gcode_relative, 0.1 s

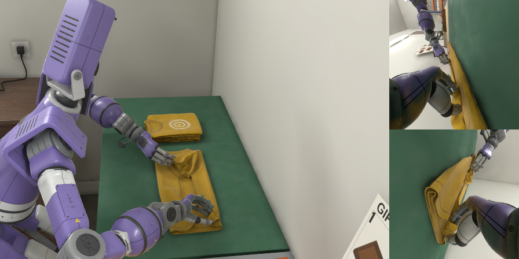R 539 -169 30, 86 0 -50, -2 100 -3, 33, tips 15 23 124, 21 71 125, 4 71 125, -12 72 122. L 440 170 34, 85 0 -53, -8 99 -12, 33, tips 14 -23 124, 21 -71 125, 4 -71 125, -12 -71 122. Base. Camera 304 -1241 985, 14 86 -50, 99 -14 4

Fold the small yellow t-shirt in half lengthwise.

T1 G91 G1 X-1.6 Y0.1 Z2.8 A-0.2 B0.5 C0.0 S34.9
T1 M100 (middle) 0.0 1.2 0.0
T2 G91 G1 X-1.2 Y0.1 Z3.9 A0.2 B1.1 C0.0 S35.7
T2 M100 (middle) 0.0 -1.2 0.0
T2 M100 (ring) 0.0 -1.2 0.0
